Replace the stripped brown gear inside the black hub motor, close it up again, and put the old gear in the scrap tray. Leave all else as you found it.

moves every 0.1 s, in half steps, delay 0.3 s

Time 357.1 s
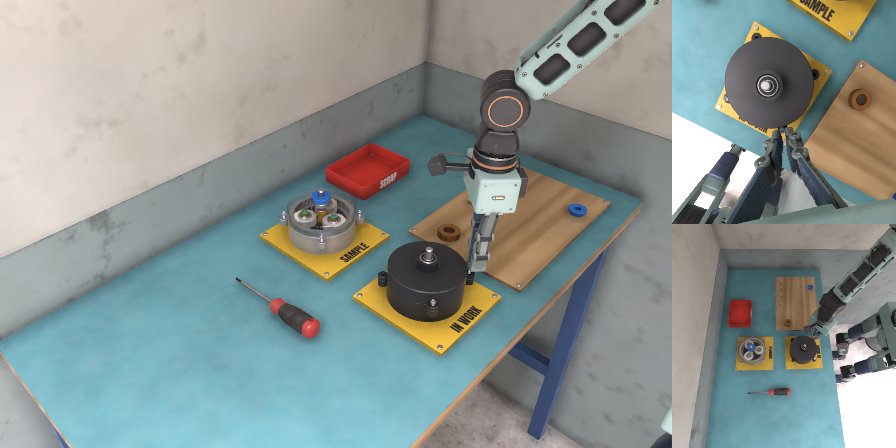C537 R558658430500600500498500600008e616524414

R500504500
R500510500
R500512500
R500510500
R500506500
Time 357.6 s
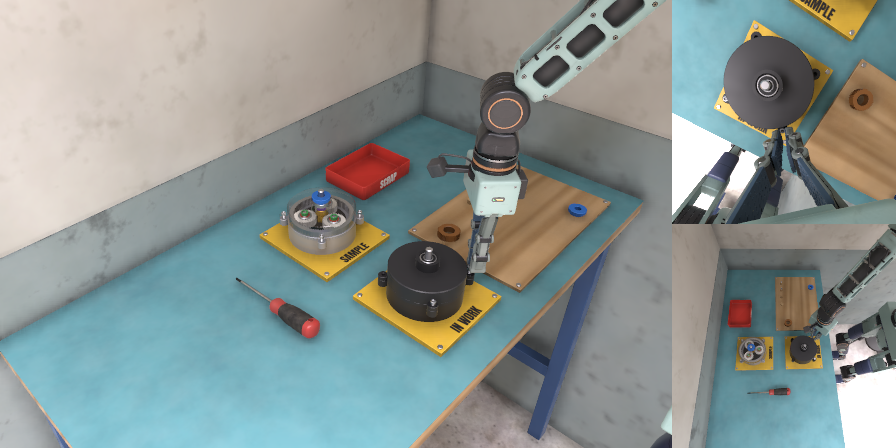C537 R558659430500600500498500600008e615524414

R500504500
hold
hold
R500504500500500500514
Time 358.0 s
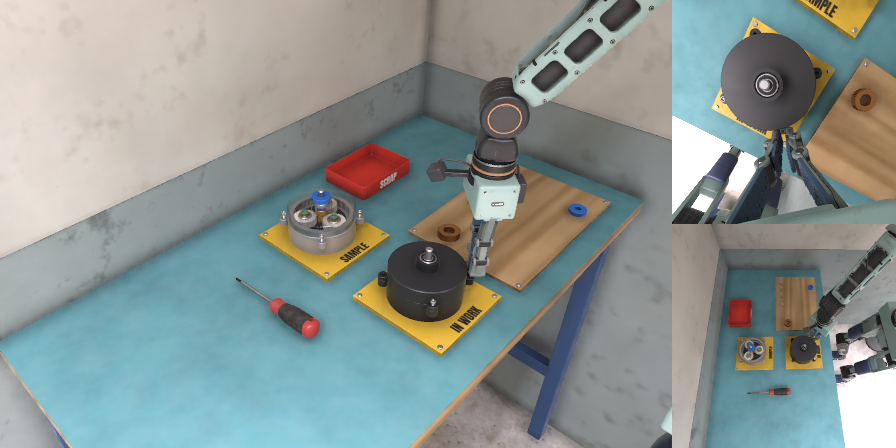C537 R558660430500600500498500600008e614525415

hold
hold
hold
R500500500
hold
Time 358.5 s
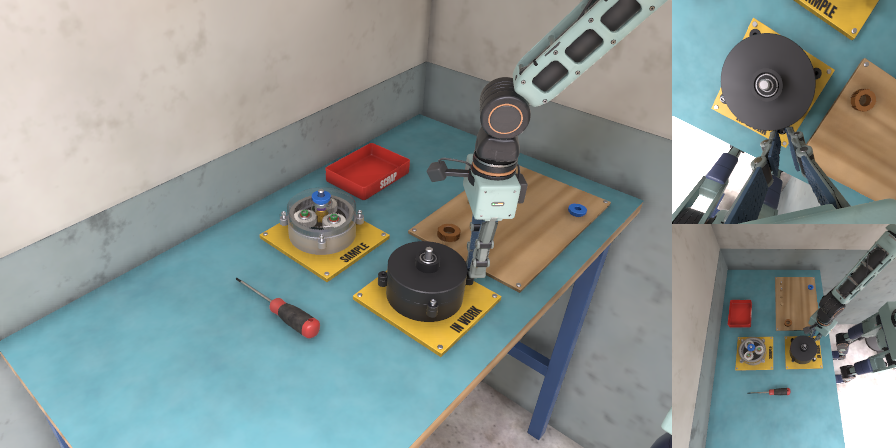C537 R558661430500600500498500600022e614525415

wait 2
R500492500
R500482500
R502468504500502500500
R504458512500506500500e526486488
